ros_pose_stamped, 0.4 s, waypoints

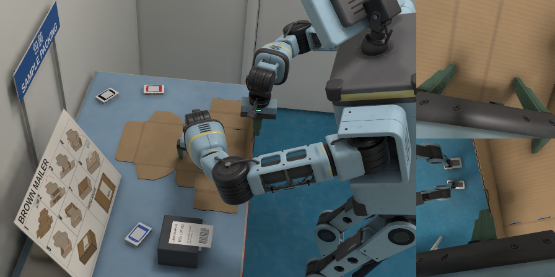R 370 -74 69, -2 3 -100, 98 18 -2, 0. L 523 50 17, 5 -28 -96, -99 -17 0, 110. Base. Camera 122 1396 1435, 20 -70 -69, -95 -30 3
right_pose: {position: {x: 0.3697, y: -0.0738, z: 0.0692}, orientation: {x: -0.638, y: -0.769, z: -0.005, w: 0.020}}
right_gripper: {position: 0.0000}
left_pose: {position: {x: 0.5232, y: 0.0501, z: 0.0169}, orientation: {x: 0.757, y: -0.638, z: 0.110, w: 0.091}}
left_gripper: {position: 0.1098}
base: {forward: 0.0000, left: 0.0000, turn_left: 0.000}

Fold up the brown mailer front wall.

right_pose: {position: {x: 0.4280, y: -0.0649, z: 0.0514}, orientation: {x: -0.637, y: -0.768, z: -0.038, w: 0.049}}
left_pose: {position: {x: 0.5218, y: 0.0497, z: 0.0022}, orientation: {x: 0.757, y: -0.639, z: 0.111, w: 0.086}}
left_gripper: {position: 0.1100}
base: {forward: 0.0000, left: 0.0002, turn_left: 0.000}
